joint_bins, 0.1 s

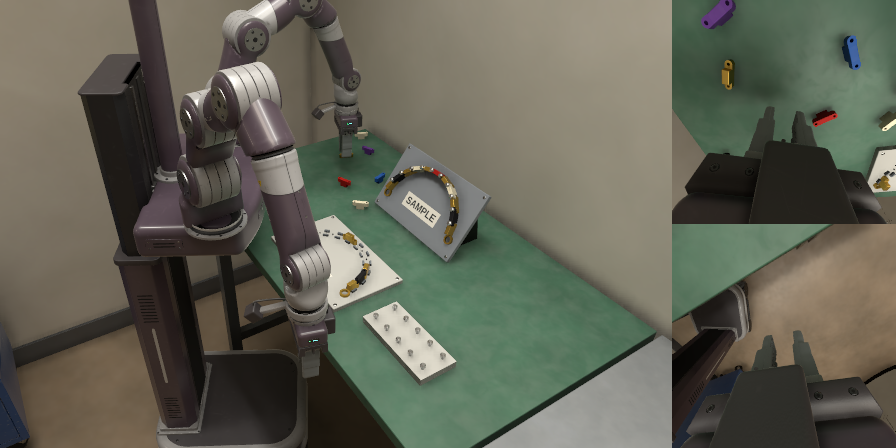R joints 57 21 25 107 0 27 -70, 249 -480 952, 0 0 -100, 22 -97 0, 26. L joints 29 21 32 104 1 24 -21, 359 352 926, 0 -1 -100, 17 -99 1, 26. Torso joints 745. Base. Camera 268 -1169 1753, 4 81 -59, 100 -4 1

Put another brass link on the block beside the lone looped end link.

128 128 128 128 128 128 128 69 138 138 124 116 129 135 114 71 128 128 128 128
